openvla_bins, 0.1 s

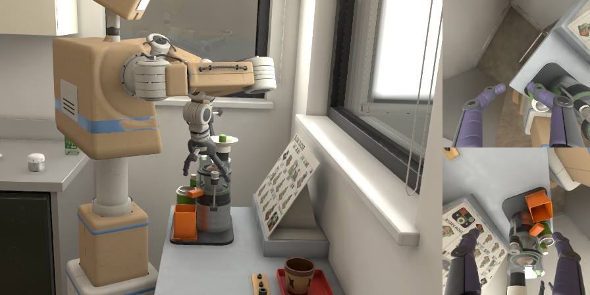R -49 90 1620, 9 82 56, -93 -12 34, 126, tips 0 -74 147, 0 73 147. L -71 -15 2039, -4 97 25, 65 22 -73, 36, tips 0 26 146, 0 -26 147. Base. Camera 1525, 4 -97 -26

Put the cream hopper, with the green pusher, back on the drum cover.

126 136 124 128 128 128 255 128 128 128 128 128 128 128 128 128 128 128 128 72 128 128 128 128 128 128 128 128 128
